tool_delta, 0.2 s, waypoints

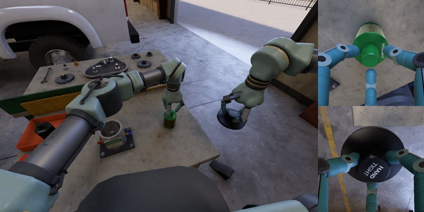R 299 386 320, 0 100 1, 18 -1 98, 40, tips 0 -26 145, 27 16 146, -22 15 145. L 61 491 437, 0 100 -1, 99 0 17, 42, tips 0 29 147, 25 -14 147, -25 -14 146. Base. Camera 611, 0 72 69, 100 0 0

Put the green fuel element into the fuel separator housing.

R501500499500500500485t502522490i456478467m536491479 L500499511500500500501i501499500m499499500 B500500500
